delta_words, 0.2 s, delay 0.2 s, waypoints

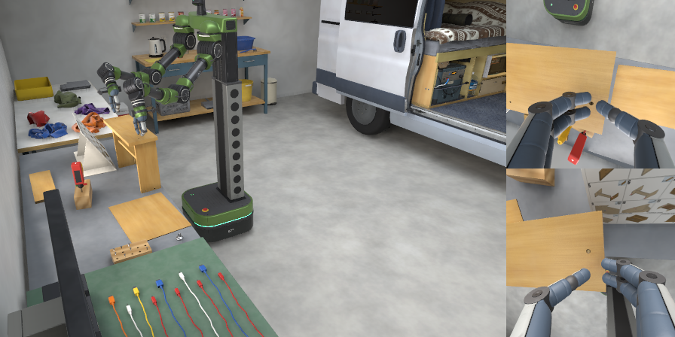R -787 697 2248, 11 98 -15, -54 18 82, 16, tips 0 -9 139, 12 23 144, -12 24 144. L -568 710 1912, -13 97 20, 55 24 -80, 6, tips 0 16 139, 12 -8 140, -12 -7 140. Base. Camera 1045, 0 43 90, 100 1 0

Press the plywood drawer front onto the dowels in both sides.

R right 14 up 6 away 19 tipaway 7 tipleft 6 close 15t500501501i500492500m500492500 L right 9 up 19 away 32 tipnear 11 tipright 6 open 13t500504506i500490506m500490506 B500500500
